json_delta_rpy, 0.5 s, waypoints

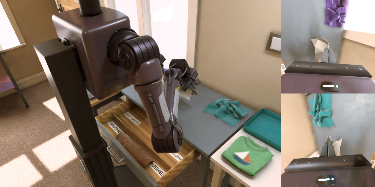R 461 -123 978, 53 0 -85, -85 0 -53, 2. L 462 106 980, 53 -1 -85, 85 0 53, 3. Base. Camera -241 -682 1613, 45 67 -59, 79 -61 -10

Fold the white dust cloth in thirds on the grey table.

{"right": {"position": {"x": 11.3, "y": -6.7, "z": 26.9}, "rotation": {"roll": -0.3, "pitch": -1.9, "yaw": 0.0}, "grip": 0.05}, "left": {"position": {"x": 11.2, "y": 7.4, "z": 25.1}, "rotation": {"roll": 0.0, "pitch": -2.0, "yaw": 0.0}, "grip": 0.03}, "base": {"forward": -0.7, "left": 0.3, "turn_left": 0.0}}
